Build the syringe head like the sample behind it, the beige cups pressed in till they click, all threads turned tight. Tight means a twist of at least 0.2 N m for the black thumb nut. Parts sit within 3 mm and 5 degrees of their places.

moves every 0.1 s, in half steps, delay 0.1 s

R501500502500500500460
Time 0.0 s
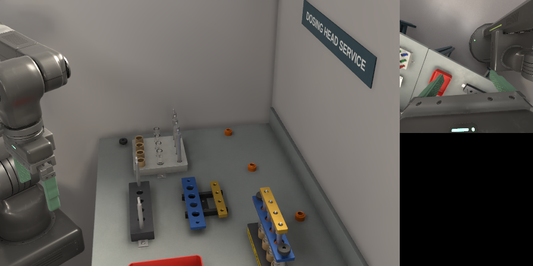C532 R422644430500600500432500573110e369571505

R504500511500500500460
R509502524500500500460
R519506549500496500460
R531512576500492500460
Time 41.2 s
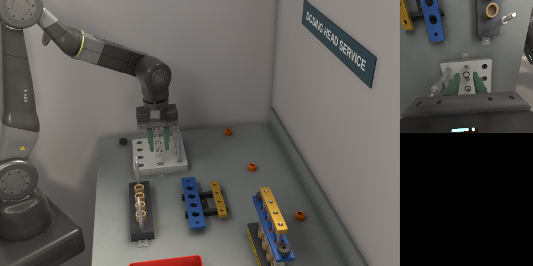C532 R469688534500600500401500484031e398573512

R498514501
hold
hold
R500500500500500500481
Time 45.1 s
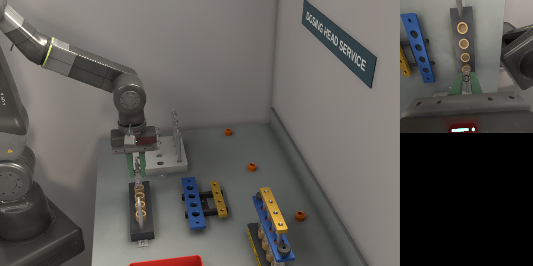C532 R458684499500600499401500484017e383571500

hold
hold
hold
hold
R501498502
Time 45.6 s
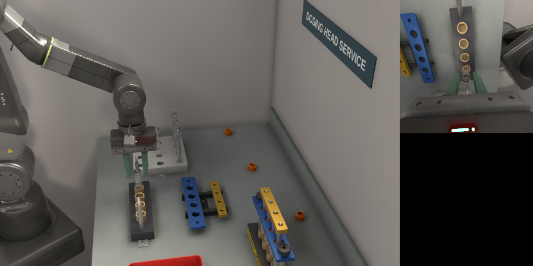C532 R457684499500600499401500484031e383571500

R501486502
R499472503
R499450509
R504436522
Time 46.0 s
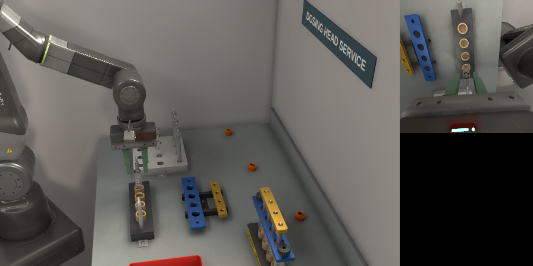C532 R457680499500600499401500484031e381570500

R509442550
R513460574
R518480592
R519498600
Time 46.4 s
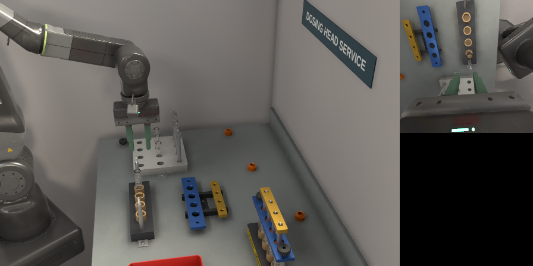C532 R460669511500600499401500484031e377570499

R520516602
R518528598
R518536592
R516544582
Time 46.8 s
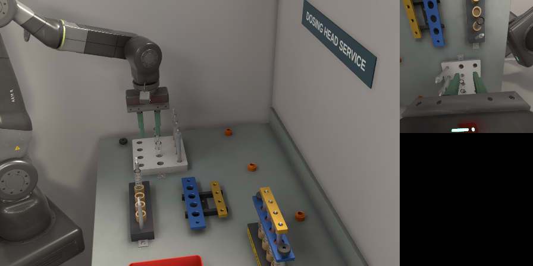C532 R464673533500600499401500484031e386571504

R513548561
R507546540
R503534518
R500522504
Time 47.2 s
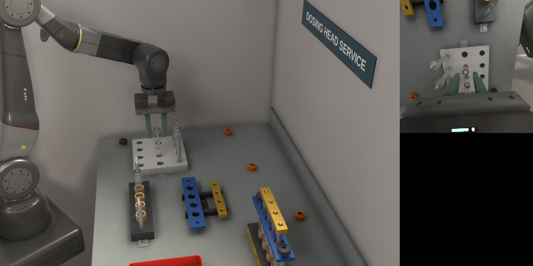C532 R467682544500600499401500484031e395573513

R499510498502500499500
R499504498
hold
hold
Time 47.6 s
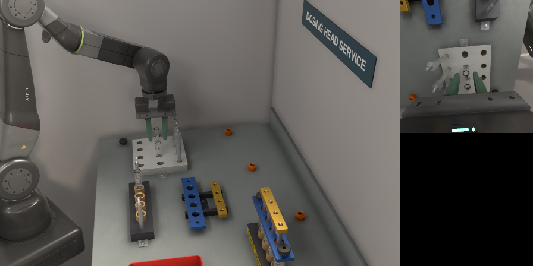C532 R467685544500600500401500484031e397574514

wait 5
R499506498
R499516498
R500524500
R500528500
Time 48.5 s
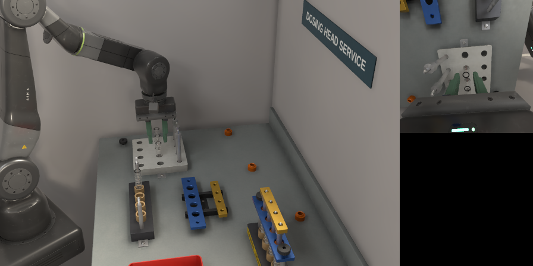C532 R467687544500600500401500484031e398574514

R499522498
R499514498
hold
hold
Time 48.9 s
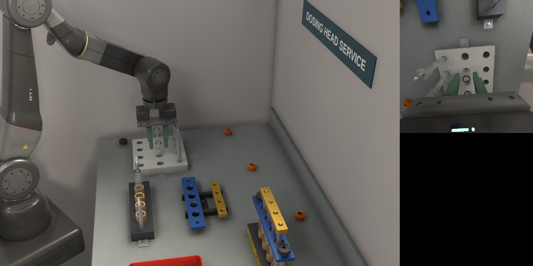C532 R467691544500600500401500484031e400575516

R498500501500500500481
hold
hold
hold
hold
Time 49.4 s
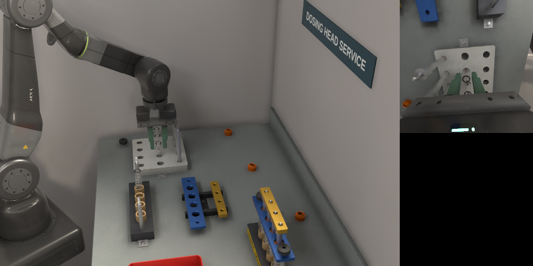C532 R467691544500600500401500484017e401575516

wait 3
R499482498
R499464498
R499442487
R501426474
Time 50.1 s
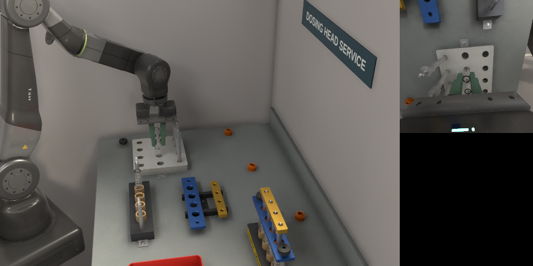C532 R467688544500600500401500484017e399574515

R502420448
R501426425
R500436410
R497446403
